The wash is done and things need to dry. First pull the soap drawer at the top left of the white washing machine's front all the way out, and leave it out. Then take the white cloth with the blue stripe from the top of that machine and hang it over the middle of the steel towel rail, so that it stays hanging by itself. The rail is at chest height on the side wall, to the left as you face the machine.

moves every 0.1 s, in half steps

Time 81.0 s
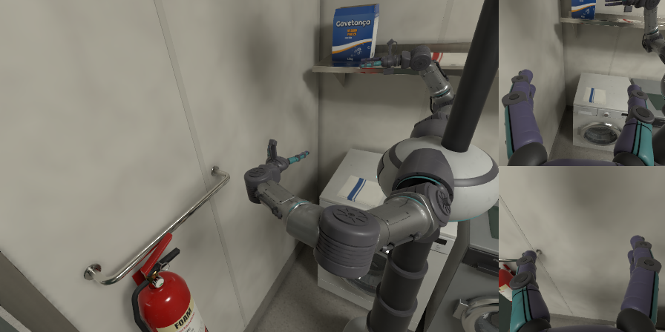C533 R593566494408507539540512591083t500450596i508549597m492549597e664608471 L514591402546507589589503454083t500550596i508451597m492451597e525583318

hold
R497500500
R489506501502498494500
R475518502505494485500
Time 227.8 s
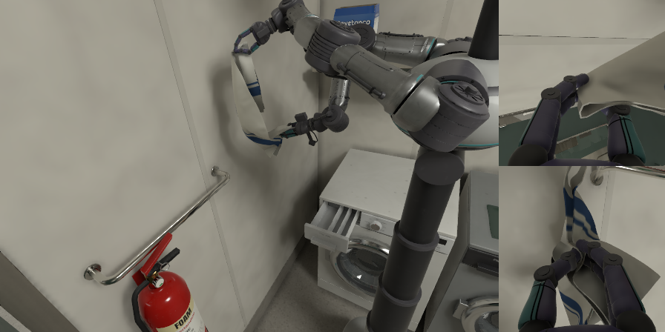C533 R513596437416533543460517410000t500496597i508500598m492501597e571542451 L487532446409541503541591498000t500505597i508501597m492501596e538529392

R506548505498492499500
R505534504500494497500
R503520503500496497500e498506499
R502510501e498500496
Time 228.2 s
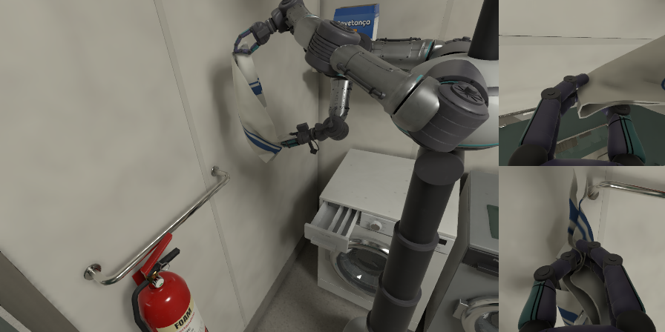C533 R514604438415535539465517408000t500496597i508500598m492501597e570546451 L487532446409541503541591498000t500505597i508501597m492501596e538529392

hold
hold
hold
hold
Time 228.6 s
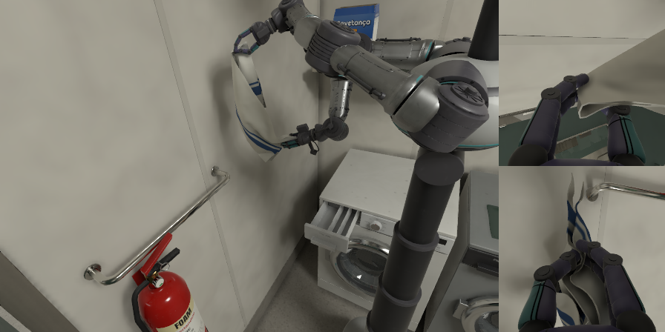C533 R514605438415535539465517408000t500496597i508500598m492501597e570546450 L487532446409541503541591498000t500505597i508501597m492501596e538529392

hold
hold
hold
hold
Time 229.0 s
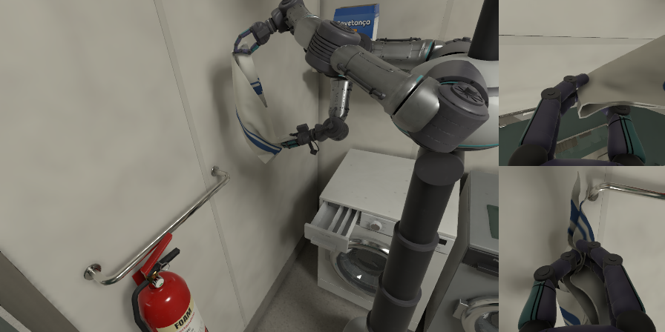C533 R514605438415535539465517408000t500496597i508500598m492501597e570546450 L487532446409541503541591498000t500505597i508501597m492501596e538529392

hold
hold
hold
hold
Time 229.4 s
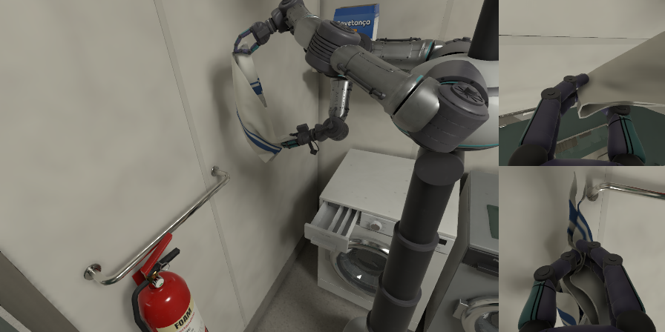C533 R514605438415535539465517408000t500496597i508500598m492501597e570546450 L487532446409541503541591498000t500505597i508501597m492501596e538529392

hold
hold
hold
hold
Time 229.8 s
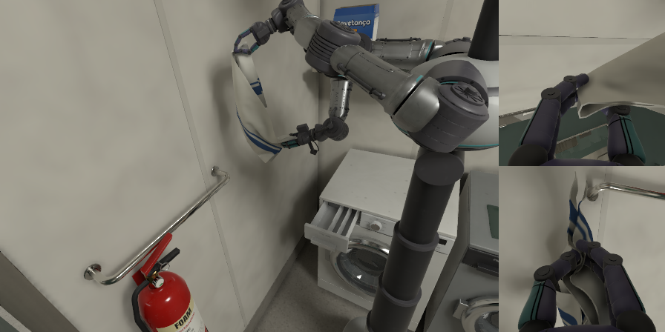C533 R514605438415535539465517408000t500496597i508500598m492501597e570546450 L487532446409541503541591498000t500505597i508501597m492501596e538529392

hold
hold
hold
hold
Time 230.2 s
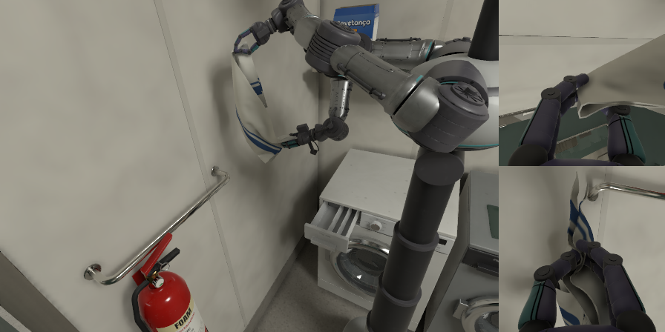C533 R514605438415535539465517408000t500496597i508500598m492501597e570546450 L487532446409541503541591498000t500505597i508501597m492501596e538529392

hold
hold
hold
hold
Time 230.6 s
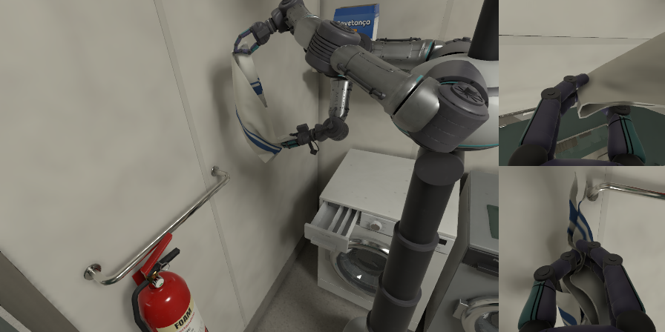C533 R514605438415535539465517408000t500496597i508500598m492501597e570546450 L487532446409541503541591498000t500505597i508501597m492501596e538529392

hold
hold
hold
hold
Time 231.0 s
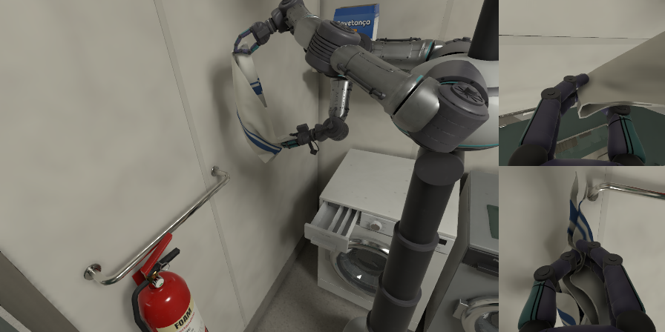C533 R514605438415535539465517408000t500496597i508500598m492501597e570546450 L487532446409541503541591498000t500505597i508501597m492501596e538529392

hold
hold
hold
hold
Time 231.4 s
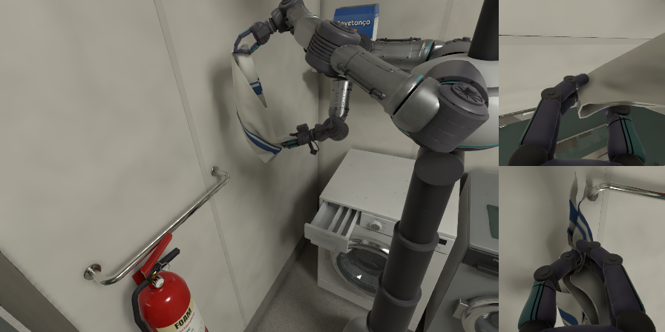C533 R514605438415535539465517408000t500496597i508500598m492501597e570546450 L487532446409541503541591498000t500505597i508501597m492501596e538529392

hold
hold
hold
hold
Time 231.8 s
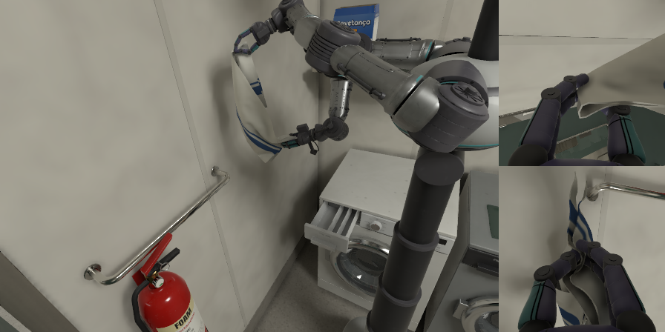C533 R514605438415535539465517408000t500496597i508500598m492501597e570546450 L487532446409541503541591498000t500505597i508501597m492501596e538529392

hold
hold
hold
hold
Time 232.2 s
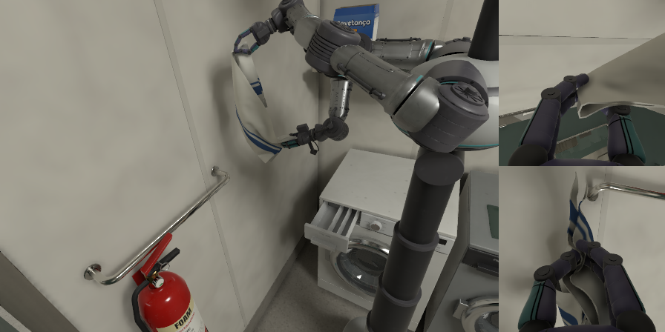C533 R514605438415535539465517408000t500496597i508500598m492501597e570546450 L487532446409541503541591498000t500505597i508501597m492501596e538529392

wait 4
Rm500474479
Rt500526477i500479484m500481485
Rt500508493i500501497m500502497
Rt500484499i500522499m500521500
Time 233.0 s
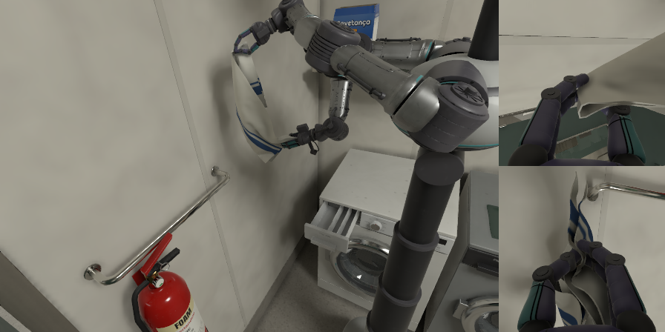C533 R514605438415535539465517408000t500496596i508502597m492503596e570546450 L487532446409541503541591498000t500505597i508501597m492501596e538529392

Rt500476499i500526499m500525500
Rt500473500i500527499m500525500
Rt500486500i500514499m500513499
Rt500496500i500504500m500504500
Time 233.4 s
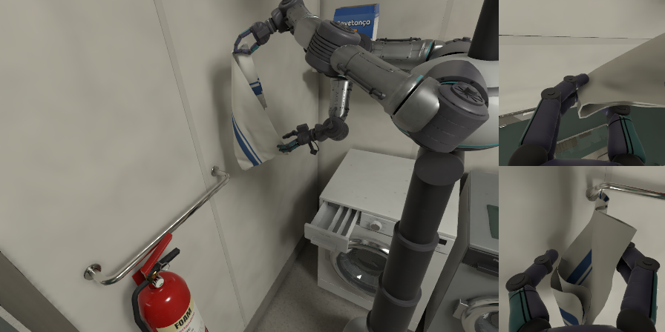C533 R514605438415535539465517408045t500472595i508528596m492527596e570546450 L487532446409541503541591498000t500505597i508501597m492501596e538529392

hold
hold
hold
hold
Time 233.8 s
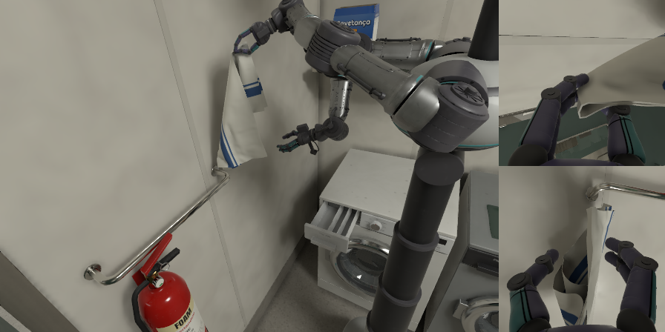C533 R514605438415535539465517408043t500473596i508527597m492527597e570546450 L487532446409541503541591498000t500505597i508501597m492501596e538529392

R501500498
R508504497497502497500
R515508495495504493500
R524514494493506486500
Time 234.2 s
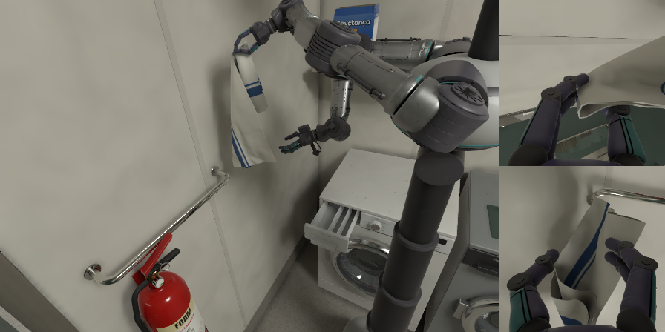C533 R516606437417539540463516408043t500473596i508526597m492527597e570546450 L487532446409541503541591498000t500505597i508501597m492501596e538529392

R532520491490508484500
R541530493489508480500
R545538497487510478500 L500498497
R549544505489510480500 L494496489500502503500
